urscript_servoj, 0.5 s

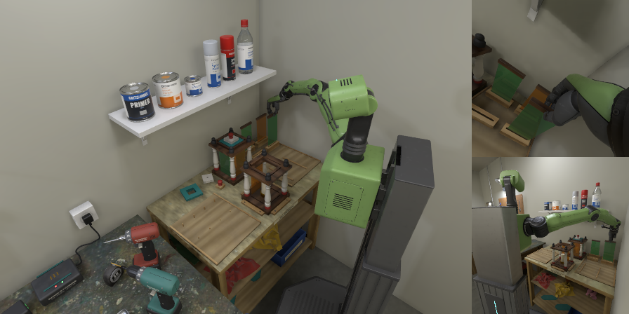R joints -58 122 42 34 136, 548 -677 258, 6 -3 -100, 95 -30 7, 7, tips 15 36 124, 24 58 126, 7 58 125, -10 37 59. Torso joints 670. Base. Camera 31 797 1067, 38 -72 -58, -90 -44 -5
servoj([-1.0161, 2.1318, 0.7307, 0.5891, 2.3759])
rq_move(237)
set_thumb([0.015, 0.036, 0.124])
set_index([0.024, 0.058, 0.126])
set_middle([0.007, 0.058, 0.125])
set_ring([-0.010, 0.037, 0.059])
set_torso([0.670])
set_base([0.000, 0.000, 0.0000])

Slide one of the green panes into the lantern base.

servoj([-0.9063, 2.1381, 0.8540, 0.6445, 2.3197])
rq_move(255)
set_thumb([0.017, 0.054, 0.116])
set_index([0.022, 0.048, 0.122])
set_middle([0.005, 0.048, 0.121])
set_ring([-0.010, 0.037, 0.058])
set_base([0.000, 0.000, 0.0002])
